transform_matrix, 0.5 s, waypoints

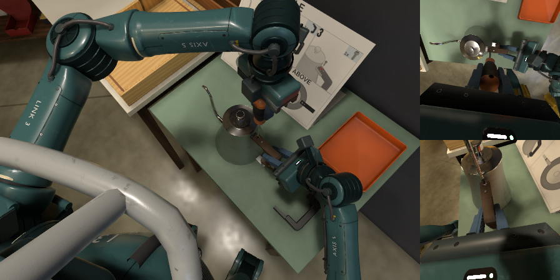R 436 -80 122, 32 72 -61, 92 -40 0, 22. L 455 -32 308, 0 1 -100, -51 -86 0, 31. Base. Camera 181 -96 782, 32 26 -91, 42 -90 -11
right matrix: 0.243 0.916 0.320 0.436 0.560 -0.402 0.724 -0.080 0.792 0.004 -0.611 0.122; gripper: 0.022
left matrix: 0.862 -0.507 -0.003 0.455 -0.507 -0.862 0.007 -0.032 -0.006 -0.004 -1.000 0.308; gripper: 0.031
base: 0.000 0.000 0.000

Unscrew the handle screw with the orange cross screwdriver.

right matrix: 0.243 0.916 0.320 0.437 0.561 -0.402 0.724 -0.080 0.792 0.003 -0.611 0.122; gripper: 0.000
left matrix: 0.799 0.601 0.001 0.456 0.601 -0.799 -0.003 -0.035 -0.001 0.004 -1.000 0.306; gripper: 0.000
